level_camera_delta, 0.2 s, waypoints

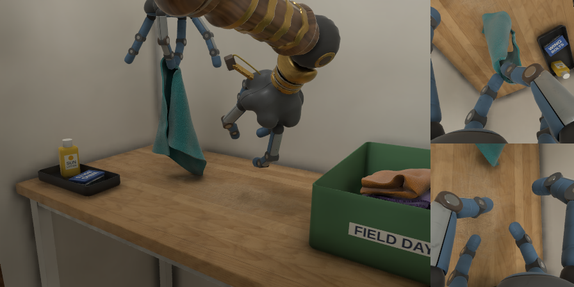R 77 174 789, -28 67 69, 94 3 35, 42, tips 0 -32 179, 70 0 179, 0 30 179, -70 0 179. L -105 22 929, -1 100 0, -34 0 -94, 3, tips 0 11 180, 116 0 177, -2 -12 179, -129 0 171. Base. Camera 339, 0 25 97, 100 0 0

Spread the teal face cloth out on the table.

R472509507511489500500t500500500i500500500m500500500r500500500 L499500499500495500497t500490494i500500500m502512493r500500500 B500500500
